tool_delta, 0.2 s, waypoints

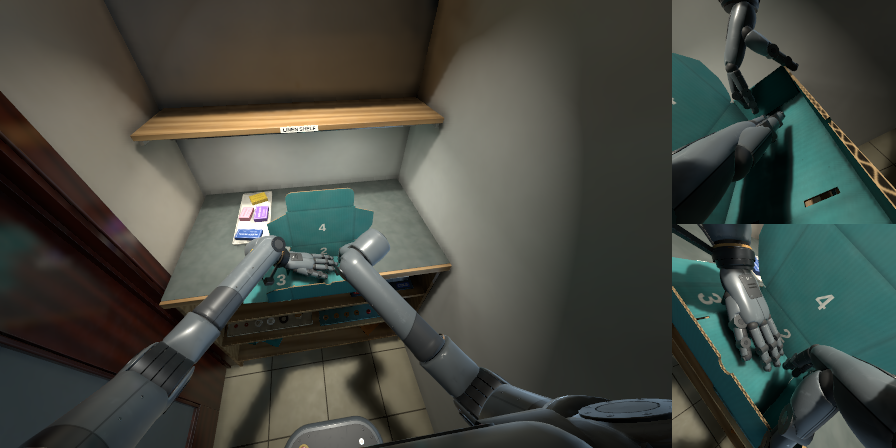R 49 617 415, 11 99 -8, -40 12 91, 96, tips 18 -14 121, 29 106 123, 6 107 125, -18 108 121. L -93 696 433, 13 99 -1, -95 13 -30, 28, tips 58 -103 74, 33 -143 96, 6 -153 101, -22 -144 97. Base. Camera 1525, 0 70 72, 100 0 0

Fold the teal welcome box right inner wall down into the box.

R494500506506501500494t498506501i500500500m500501500r501493502 L503506514495505503484t499500500i500501501m500517515r500501501
